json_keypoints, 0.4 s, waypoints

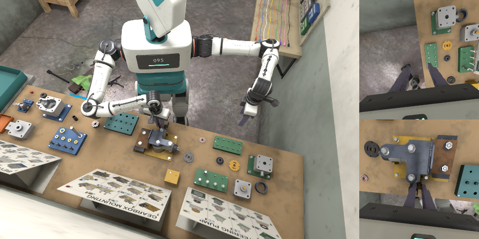R 340 -17 72, 2 6 -100, -41 -91 -6, 18. L 401 400 213, -1 0 -100, 94 -34 -1, 60. Base. Camera 853 30 1090, -47 6 -88, 8 100 2
{"right": {"points": [337.4, -24.3, 191.9, 348.1, -0.4, 73.3, 332.6, -34.5, 70.9]}, "left": {"points": [401.6, 400.1, 332.7, 438.3, 386.3, 212.4, 363.3, 413.6, 212.9]}, "base": [0.0, 0.0, 0.000]}

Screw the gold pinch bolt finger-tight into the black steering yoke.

{"right": {"points": [336.4, -25.2, 196.6, 339.8, 0.6, 77.9, 339.3, -37.2, 75.7]}, "left": {"points": [401.4, 400.1, 332.8, 438.1, 386.3, 212.6, 363.1, 413.6, 213.0]}, "base": [-0.1, 0.0, 0.000]}
